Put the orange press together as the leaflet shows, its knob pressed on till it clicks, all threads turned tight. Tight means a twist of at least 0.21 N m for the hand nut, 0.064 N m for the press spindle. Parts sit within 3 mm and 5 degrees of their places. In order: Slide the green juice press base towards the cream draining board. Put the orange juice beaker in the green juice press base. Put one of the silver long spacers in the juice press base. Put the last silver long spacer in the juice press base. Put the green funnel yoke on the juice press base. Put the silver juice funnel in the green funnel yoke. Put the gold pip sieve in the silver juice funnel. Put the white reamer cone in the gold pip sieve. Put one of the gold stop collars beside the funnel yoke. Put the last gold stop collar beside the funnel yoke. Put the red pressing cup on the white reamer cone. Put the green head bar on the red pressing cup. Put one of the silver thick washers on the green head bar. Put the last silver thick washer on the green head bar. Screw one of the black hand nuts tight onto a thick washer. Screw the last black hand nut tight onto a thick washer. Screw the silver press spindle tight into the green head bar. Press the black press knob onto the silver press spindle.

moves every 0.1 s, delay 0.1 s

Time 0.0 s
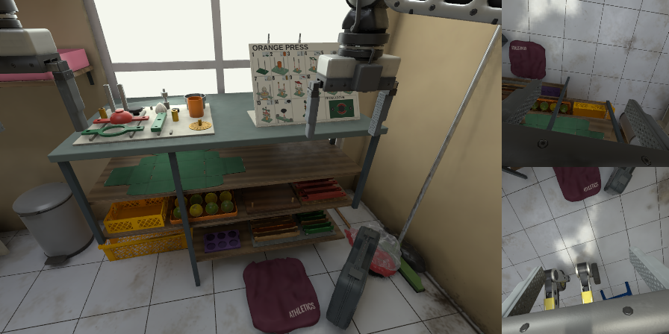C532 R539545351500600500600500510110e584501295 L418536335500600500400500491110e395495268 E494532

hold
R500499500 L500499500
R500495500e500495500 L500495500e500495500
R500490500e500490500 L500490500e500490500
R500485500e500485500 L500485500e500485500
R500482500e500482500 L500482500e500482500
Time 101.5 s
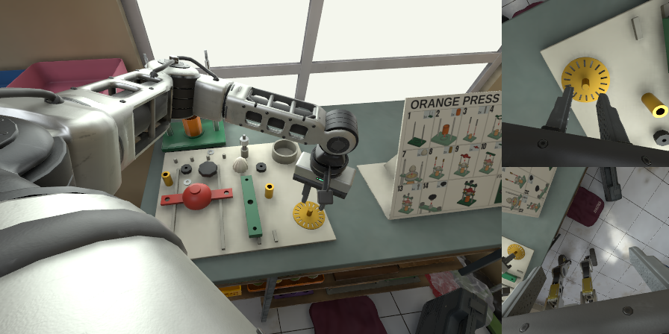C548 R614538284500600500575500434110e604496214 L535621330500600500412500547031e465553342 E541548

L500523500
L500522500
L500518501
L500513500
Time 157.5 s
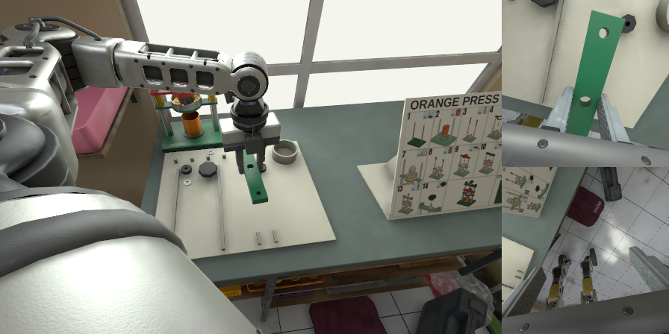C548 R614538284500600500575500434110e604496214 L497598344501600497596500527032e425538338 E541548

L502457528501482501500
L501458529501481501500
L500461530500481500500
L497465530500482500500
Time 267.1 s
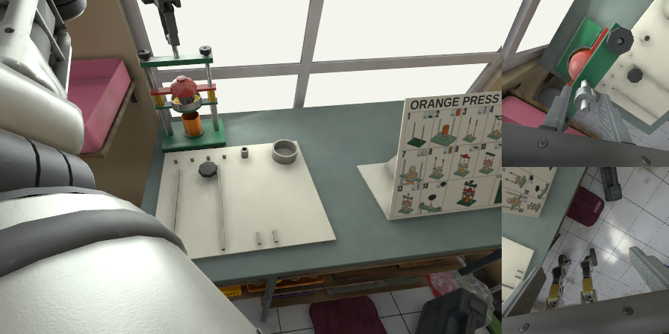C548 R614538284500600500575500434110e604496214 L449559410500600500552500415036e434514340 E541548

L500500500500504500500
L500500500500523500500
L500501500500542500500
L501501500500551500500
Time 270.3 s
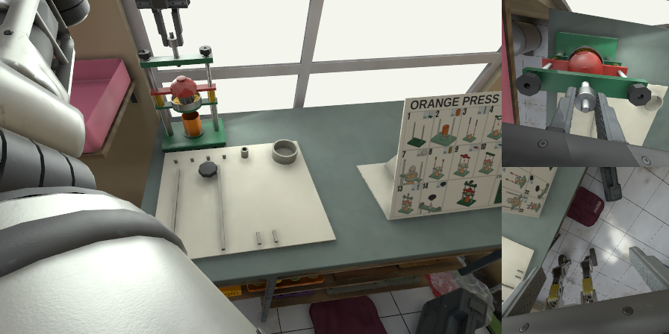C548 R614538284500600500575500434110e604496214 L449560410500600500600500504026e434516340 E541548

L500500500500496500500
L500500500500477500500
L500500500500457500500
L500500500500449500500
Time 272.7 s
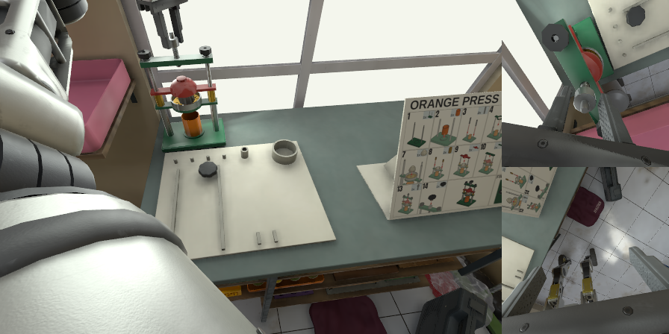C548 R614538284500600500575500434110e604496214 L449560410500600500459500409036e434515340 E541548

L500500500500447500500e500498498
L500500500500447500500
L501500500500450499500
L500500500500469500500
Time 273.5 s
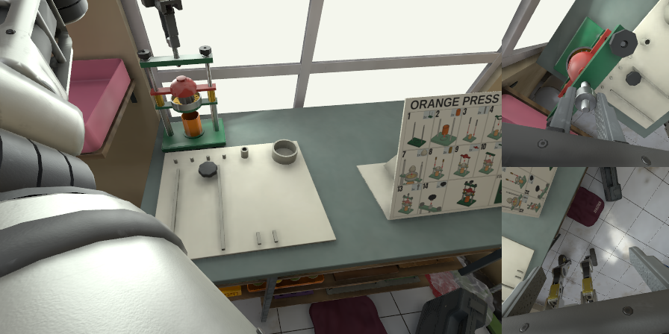C548 R614538284500600500575500434110e604496214 L449560410500600500553500415026e434515340 E541548

L500501500500543500500
L500501500500552500500e499498498
L500501499500553500500
L500501499500553500500
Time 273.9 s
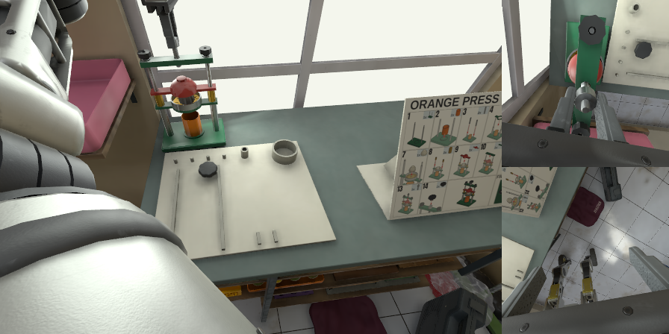C548 R614538284500600500575500434110e604496214 L448560410500600500493500400026e434515340 E541548

L500501499500554500500
L500501499500554500500
L500501499500554500500
L500501499500554500500e498499498
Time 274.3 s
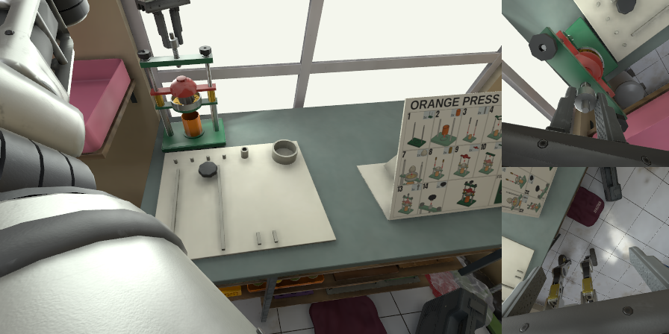C548 R614538284500600500575500434110e604496214 L449561410500600500423500436026e434516340 E541548

L500501499500553500500
L500501499500553500500
L500501499500554500500
L500501499500554500500
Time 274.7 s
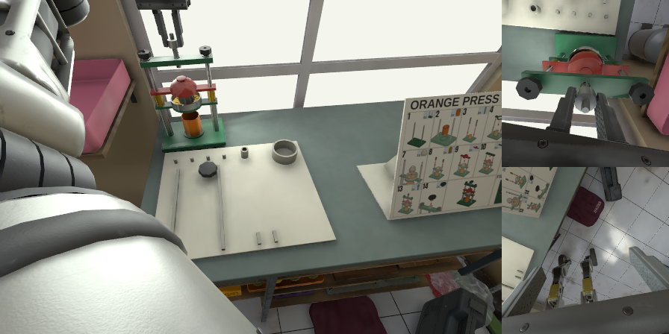C548 R614538284500600500575500434110e604496214 L449561410500600500401500511026e434516340 E541548

L500501499500554500500e498499498
L499501499500554500500
L499501499500553500500
L499501499500553500500
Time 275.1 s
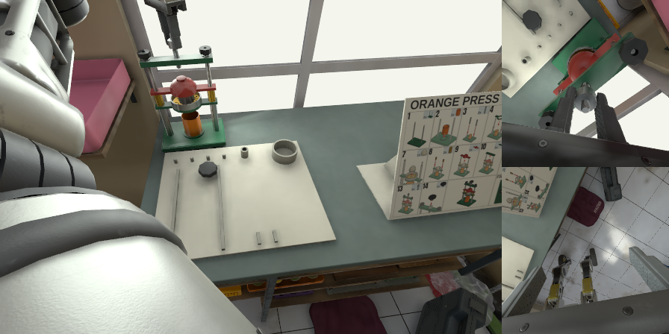C548 R614538284500600500575500434110e604496214 L449561410500600500440500580026e434516340 E541548

L499501499500554500500
L499501499500554500500e498499499
L499501499500553500500
L499501499500553500500
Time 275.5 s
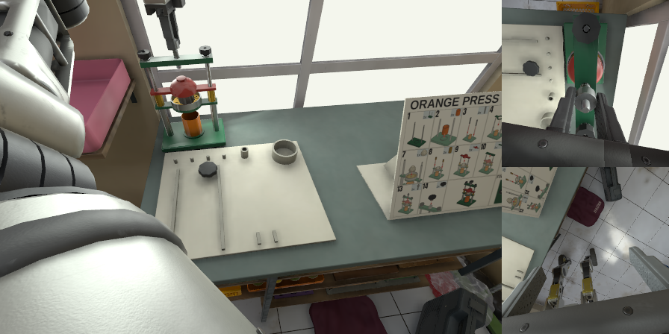C548 R614538284500600500575500434110e604496214 L449562410500600500526500597026e433517340 E541548

L499501499500554500500
L499501500500554500500
L499501500500553500500e499499498
L499501500500553500500
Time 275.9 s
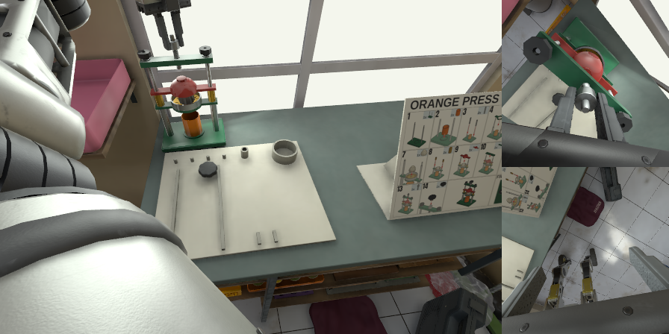C548 R614538284500600500575500434110e604496214 L449562410500600500582500557026e433518340 E541548

L499501500500550500500
L500501500500531500500
L500500500500511500500
hold
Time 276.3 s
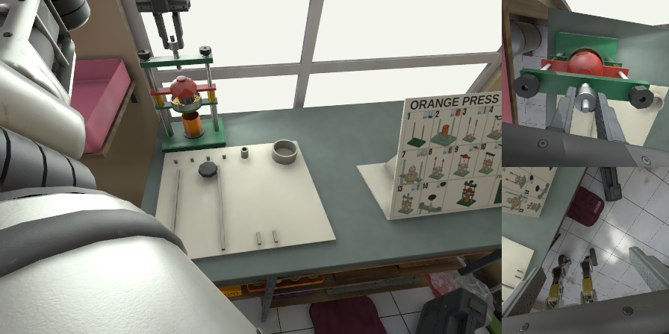C548 R614538284500600500575500434110e604496214 L449562410500600500600500503026e433518340 E541548

hold
L500500500500500500510
L500500500500496500500
L500500500500477500500
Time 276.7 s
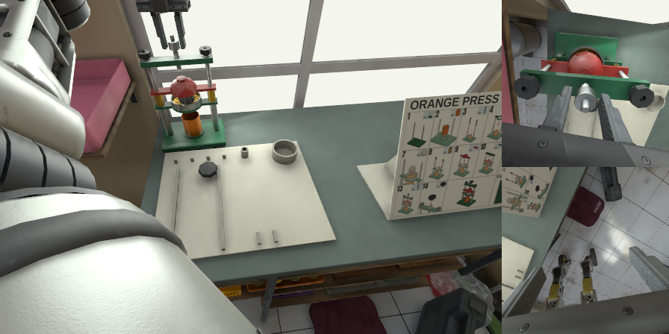C548 R614538284500600500575500434110e604496214 L449562410500600500600500503036e433518340 E541548

L500500500500457500500
L500500500500448500500e500497499
L500500500500447500500
L500500500500447500500
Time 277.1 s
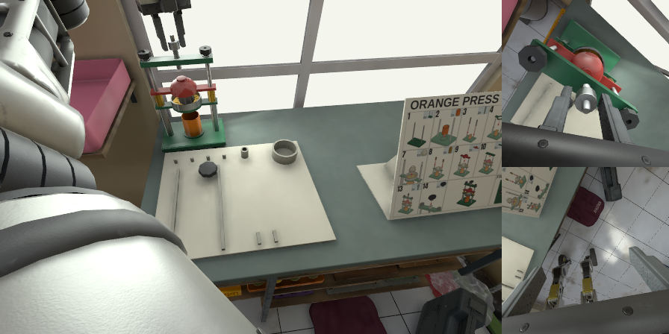C548 R614538284500600500575500434110e604496214 L449562410500600500579500561036e433517340 E541548

L500500500500447500500
L500500500500446500500
L500500500500446500500e500497499
L500501500500447500500
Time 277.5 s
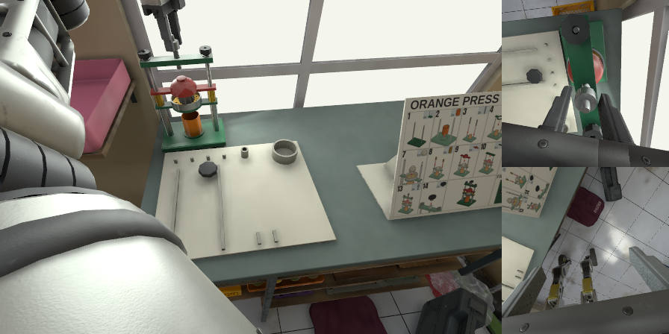C548 R614538284500600500575500434110e604496214 L449562410500600500511500599036e433518340 E541548

L500500500500447500500
L500500500500447500500
L500500500500447500500
L500500500500446500500e501496499
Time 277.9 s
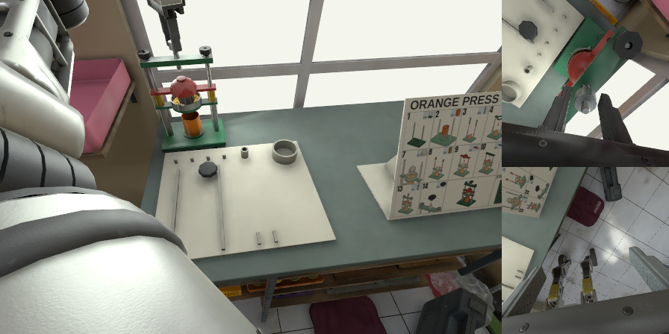C548 R614538284500600500575500434110e604496214 L449562410500600500429500571036e433517340 E541548

L500500500500446500500
L500499500500447499500
L500500500500447499500
L499500500500446500500
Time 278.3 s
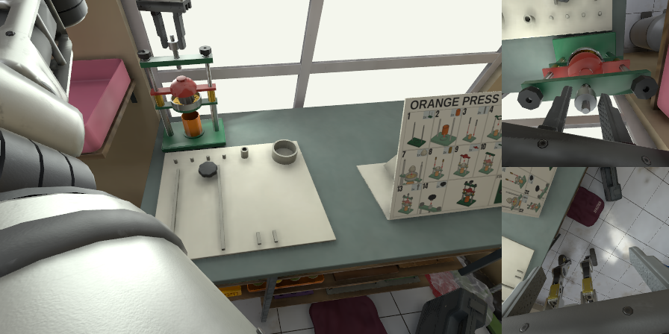C548 R614538284500600500575500434110e604496214 L449562410500600500400500498036e433516340 E541548

L500500500500446500500
L500500500500447500500e500498499
L500501500500447500500
L500500500500447500500
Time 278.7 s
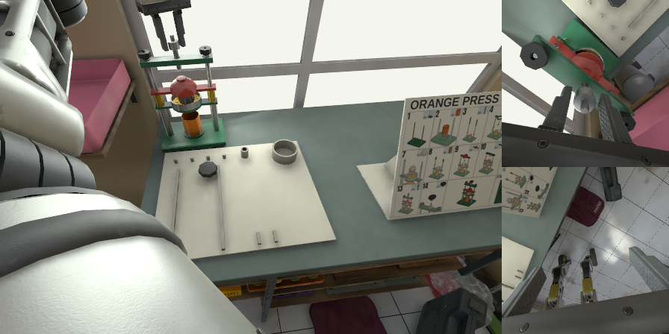C548 R614538284500600500575500434110e604496214 L448562410500600500425500433036e433516340 E541548

L500500499500447500500
L500500500500446500500e500498499
L500500500500446500500
L500499500500447500500
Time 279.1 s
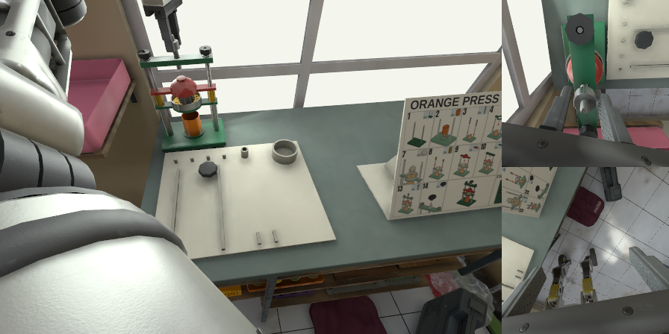C548 R614538284500600500575500434110e604496214 L449562410500600500497500400036e433516340 E541548

L500500500500451500500
L500500500500469500500
L500500500500489500479
hold
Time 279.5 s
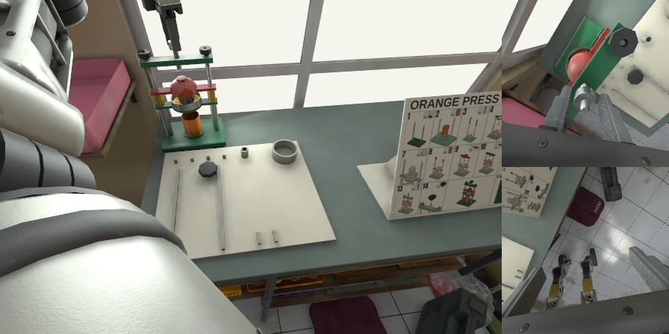C548 R614538284500600500575500434110e604496214 L449562410500600500551500414035e433516340 E541548

L500500500500504500500
L500501500500523500500e500497499
L500501500500542500500
L500501500500551500500
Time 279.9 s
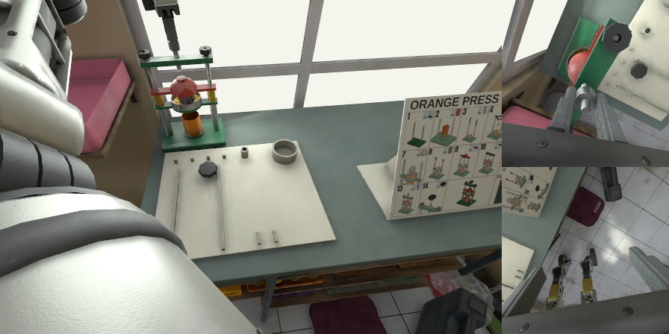C548 R614538284500600500575500434110e604496214 L448562410500600500531500405026e433516340 E541548

L500501499500553500500
L500501499500554500500
L500501499500554500500e499499500
L500501499500554500500
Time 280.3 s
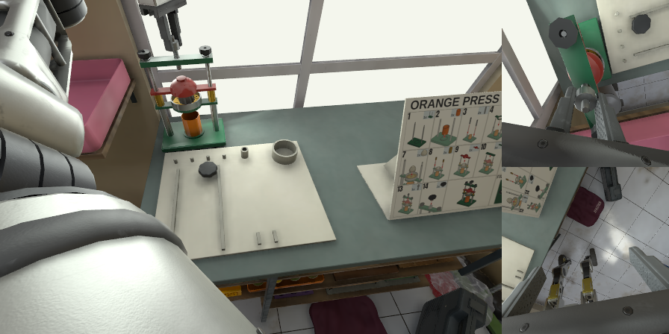C548 R614538284500600500575500434110e604496214 L449562410500600500444500417026e433516340 E541548

L500501499500553500500
L500501499500553500500
L500501499500554500500
L500501499500554500500e499499500
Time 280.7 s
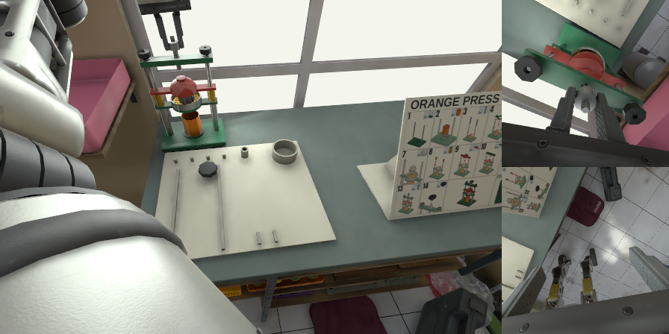C548 R614538284500600500575500434110e604496214 L449562410500600500404500473026e433517340 E541548

L500501499500553500500
L500501499500553500500
L500501499500554500500
L499501499500554500500
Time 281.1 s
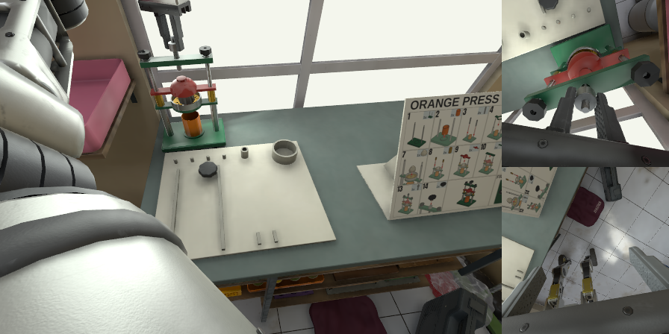C548 R614538284500600500575500434110e604496214 L449563410500600500414500550026e433517340 E541548

L499501499500553500500e499499499
L499501499500553500500
L499501499500554500500
L499501499500554500500
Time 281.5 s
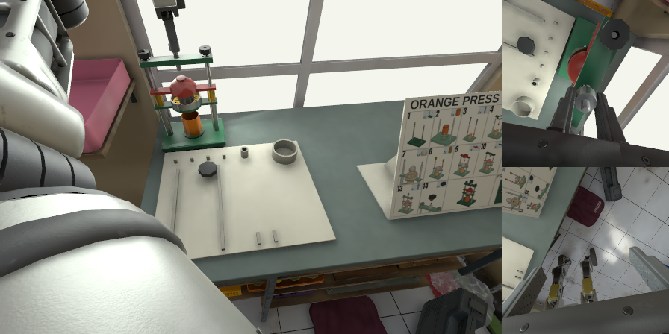C548 R614538284500600500575500434110e604496214 L449563410500600500477500597026e433517340 E541548

L499501499500553500500
L499501499500553500500e498499498
L499501499500554500500
L499501500501554500500
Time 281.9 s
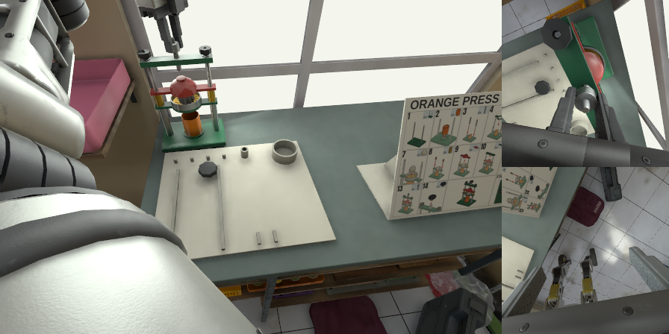C548 R614538284500600500575500434110e604496214 L449563410500600500563500578026e433518340 E541548

L499501500501553500500
L499501500501553500500
L499501500501550500500e498498500
L500501500500531500500
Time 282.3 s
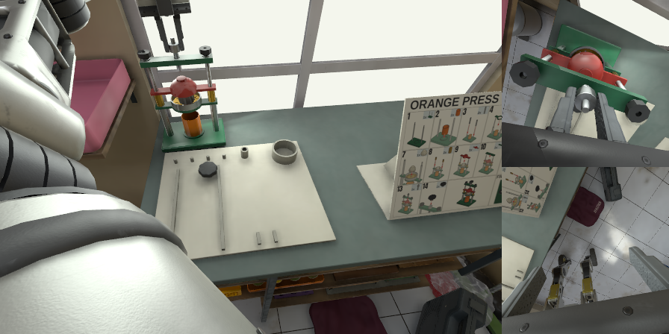C548 R614538284500600500575500434110e604496214 L449564410500600500599500511026e433518340 E541548

L500500500500511500500
hold
hold
L500500500500499500510
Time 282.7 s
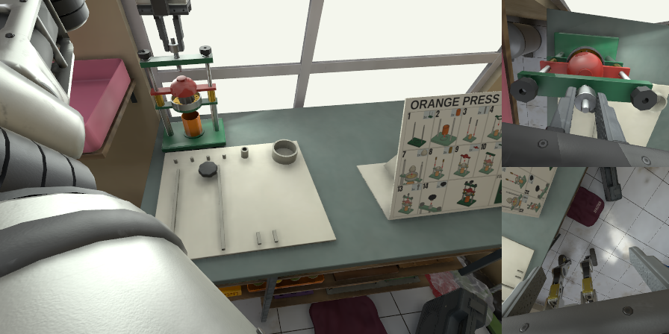C548 R614538284500600500575500434110e604496214 L449564410500600500600500501026e433518340 E541548

L500500500500496500500
L500500500500477500500
L500500500500457500500
L500501500500449500500
